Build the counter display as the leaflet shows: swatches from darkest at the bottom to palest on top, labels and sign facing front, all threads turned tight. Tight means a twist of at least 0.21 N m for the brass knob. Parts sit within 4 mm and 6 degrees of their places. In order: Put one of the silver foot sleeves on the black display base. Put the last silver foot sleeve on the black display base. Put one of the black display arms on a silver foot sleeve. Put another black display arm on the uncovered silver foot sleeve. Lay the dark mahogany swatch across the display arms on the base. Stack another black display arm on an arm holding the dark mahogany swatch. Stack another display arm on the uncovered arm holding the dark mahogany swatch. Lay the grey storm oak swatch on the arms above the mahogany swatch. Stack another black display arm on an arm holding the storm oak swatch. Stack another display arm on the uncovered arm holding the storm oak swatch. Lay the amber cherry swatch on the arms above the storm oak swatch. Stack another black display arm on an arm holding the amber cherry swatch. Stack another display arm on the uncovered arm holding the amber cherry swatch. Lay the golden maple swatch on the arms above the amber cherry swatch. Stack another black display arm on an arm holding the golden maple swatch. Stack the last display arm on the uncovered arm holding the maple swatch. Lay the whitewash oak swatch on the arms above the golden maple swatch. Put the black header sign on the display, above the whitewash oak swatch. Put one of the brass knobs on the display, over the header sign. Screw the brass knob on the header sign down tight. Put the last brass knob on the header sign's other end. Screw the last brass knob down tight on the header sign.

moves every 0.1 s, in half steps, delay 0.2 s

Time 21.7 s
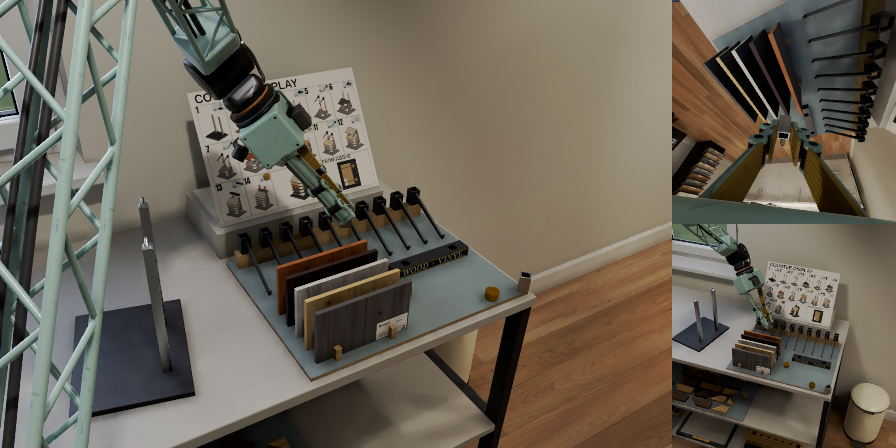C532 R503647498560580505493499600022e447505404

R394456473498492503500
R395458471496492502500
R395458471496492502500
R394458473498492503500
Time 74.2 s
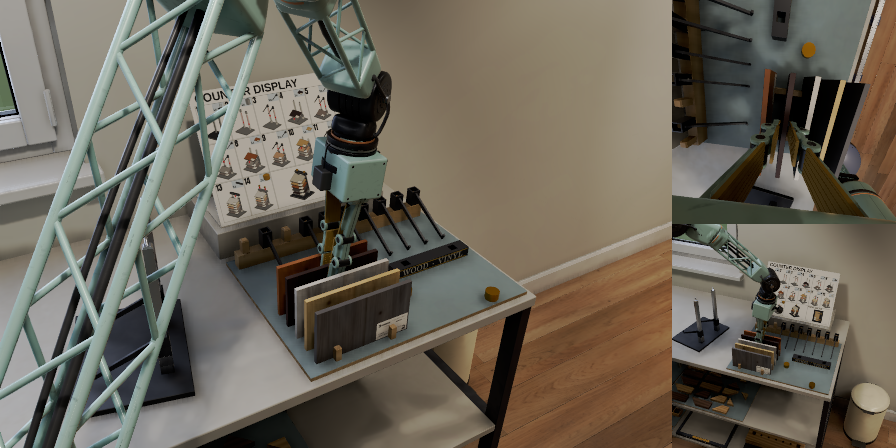C532 R503675491489599493551500414018e479516411

R500500500500500500482
hold
hold
hold
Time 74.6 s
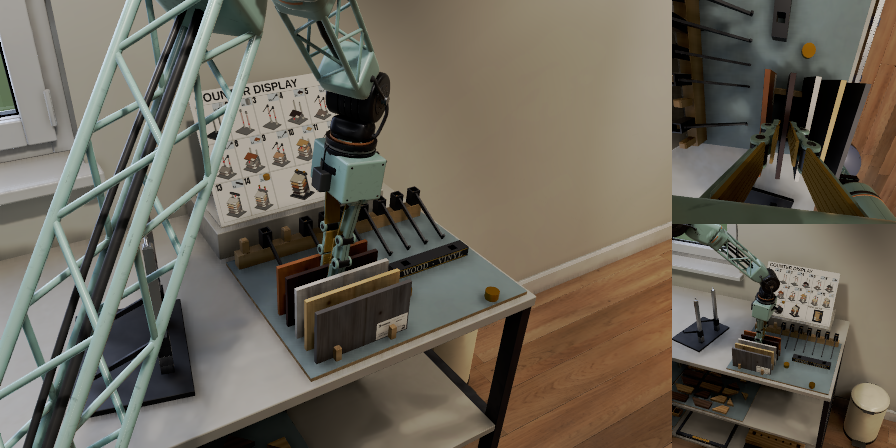C532 R503675491490599494551500414017e478516411

hold
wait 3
R500478500
R500456500
R498430499
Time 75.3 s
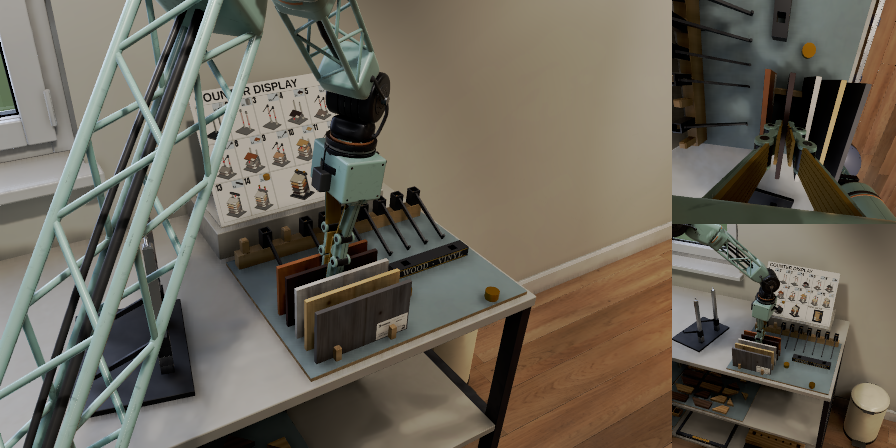C532 R503675491490599494551500414008e478516411

R497418498
R487402495
R476396489497502500500
R464404484490510503500
